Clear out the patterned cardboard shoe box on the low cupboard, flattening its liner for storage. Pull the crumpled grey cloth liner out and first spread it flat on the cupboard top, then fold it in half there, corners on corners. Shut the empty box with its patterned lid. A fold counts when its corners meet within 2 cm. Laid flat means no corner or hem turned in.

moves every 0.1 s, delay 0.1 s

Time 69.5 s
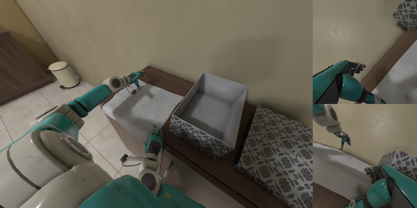C549 R492592293478570568550449570063t510493581i514570582m503570583r492570580l482568568e536582228 L483580361543580542454559434064t510508581i514432583m502430583r492430580l481432568e435558286 E536549

L515514507
L506510501
L502506501
L504504505
L508504509t500499500
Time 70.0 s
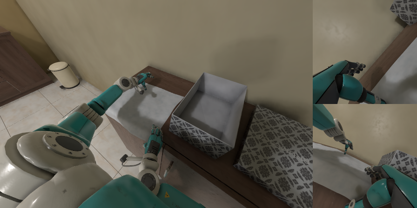C549 R492592293478570568550448570063t510493581i514570582m503570583r492570580l482568568e536582229 L488585365542580542453559434064t510508581i514432583m502430583r492430580l481432568e445563291 E536549

L511504511
L509500509
L506491504501501499500t499494502
L498482497502501498500
L486476487502501496500t499498501
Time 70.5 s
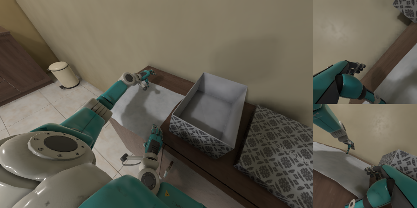C549 R492592293478570568550449570063t510493581i514570582m503570583r492570580l482568568e535582228 L492583370542581541453558434064t510508581i514432583m502430583r492430580l481432568e451562294 E536549

L473479478503502495500t500501500
L462487471503502495500
L455494468502503495500
L453497467502503495500
L452499467503502495500
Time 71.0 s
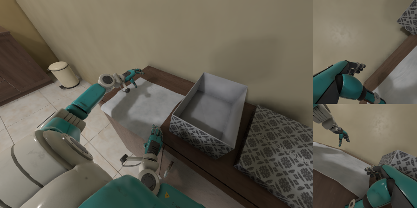C549 R492592293478570568550448570063t510493581i514570582m503570583r492570580l482568568e536582228 L475576358551575542456565438064t510508581i514432583m502430583r492430580l481432568e435561284 E536549

L451500467503502495500
L451501466502502495500
L453502465502502495500
L455504464502502495500
L458508462502503495500e495502478
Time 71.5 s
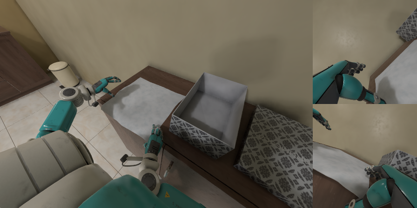C549 R492592293478570568550448570063t510493581i514570582m503570583r492570580l482568568e536582228 L450576341559568544460572443064t510508581i514432583m502430583r492430580l481432568e429567267 E536549

L465514465501502496500
L477522474501501498500
L488527484
L496526493
L500519497
